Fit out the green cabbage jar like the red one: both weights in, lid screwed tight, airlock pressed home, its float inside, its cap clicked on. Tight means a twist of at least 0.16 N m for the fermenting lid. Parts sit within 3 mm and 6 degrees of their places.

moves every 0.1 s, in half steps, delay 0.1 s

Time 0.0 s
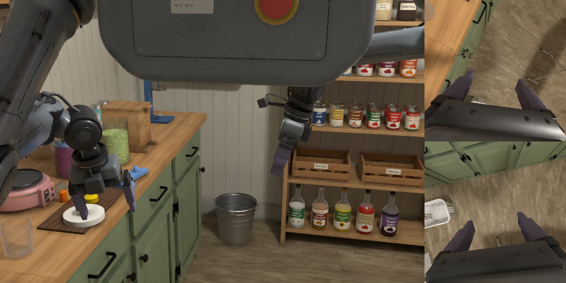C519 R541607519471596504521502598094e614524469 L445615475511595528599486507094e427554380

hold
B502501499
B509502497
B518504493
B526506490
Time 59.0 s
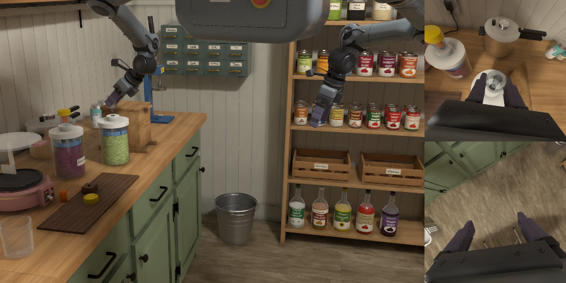C519 R588607619474596512549502587094e643524550 L402606684433571522531500595038e419507621

hold
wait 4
L498506499
L498512499
L501522498
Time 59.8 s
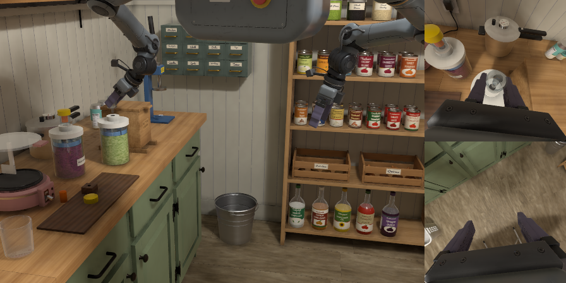C519 R588607619473596512549502587094e643524550 L402606684433571522531500595038e419507621

L503530499
L501528498
L500518500
L499508502
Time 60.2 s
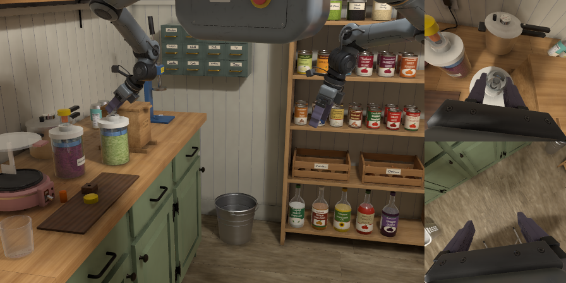C519 R588607619474596512549502587094e643524550 L402612683433571522531500595038e421510622

L500504500
hold
hold
L501504498
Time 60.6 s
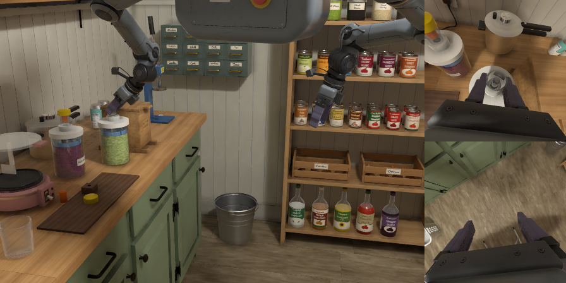C519 R588607619474596512549502587094e643524550 L402613684433571522531500595038e421511622

L501508498498500499500
L502516497
L503524495
L504530493498502496500
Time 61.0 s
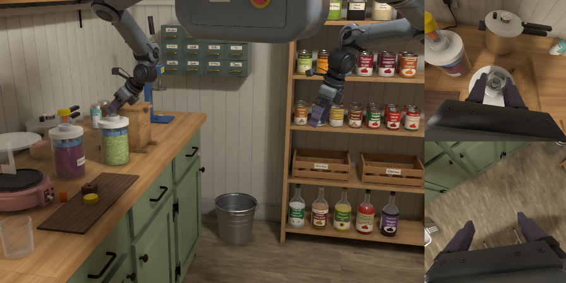C519 R588607620473596513549502587094e643523550 L402613684432570522531500595038e422511622

L505532492
hold
hold
hold
L501518494
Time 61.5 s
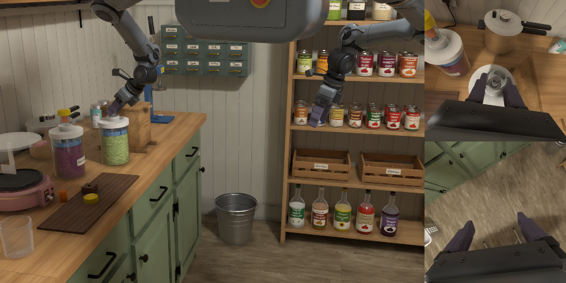C519 R587608620473596513549502587094e643524550 L402614684433570523532500595038e422512622

L500510496497500498500
L498502499498498499500
L497496501500498500500
L497494501
